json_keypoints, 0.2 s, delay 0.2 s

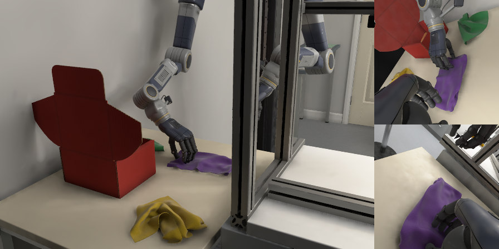R 467 -55 15, -1 3 -100, -11 99 3, 29, tips 15 26 123, 21 70 125, 4 72 125, -13 69 122, -28 71 110. L 365 133 131, 0 0 -100, -75 66 0, 30, tips 15 -25 124, 21 -69 125, 4 -69 125, -13 -70 122, -27 -72 109. Base. Camera 1452 559 549, -81 -49 -34, -51 86 -3
{"right": {"points": [467.5, -58.8, 134.9, 469.2, -79.8, 14.2, 463.9, -30.7, 15.7], "thumb": [15.3, 26.4, 123.0], "index": [21.0, 70.1, 124.6], "middle": [3.7, 71.7, 124.6], "ring": [-12.5, 68.9, 121.7], "little": [-27.9, 71.2, 109.5]}, "left": {"points": [365.6, 133.2, 251.0, 346.5, 149.6, 131.1, 383.7, 116.5, 131.0], "thumb": [14.8, -24.6, 124.2], "index": [21.2, -69.5, 125.2], "middle": [3.9, -69.5, 125.1], "ring": [-12.8, -70.0, 121.7], "little": [-27.3, -71.8, 109.4]}, "base": [0.0, 0.0, 0.000]}

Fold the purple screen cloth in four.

{"right": {"points": [466.8, -54.3, 134.3, 468.0, -70.5, 13.7, 463.7, -30.0, 15.1], "thumb": [15.3, 32.0, 123.0], "index": [21.0, 65.3, 124.9], "middle": [3.7, 67.7, 124.8], "ring": [-12.5, 64.5, 121.7], "little": [-28.0, 66.5, 109.5]}, "left": {"points": [365.7, 133.3, 251.6, 346.4, 149.9, 131.6, 383.9, 116.6, 131.5], "thumb": [14.9, -24.4, 124.2], "index": [21.2, -69.6, 125.2], "middle": [3.9, -69.5, 125.0], "ring": [-12.8, -69.3, 121.7], "little": [-27.3, -72.0, 109.4]}, "base": [-0.2, 0.0, 0.000]}
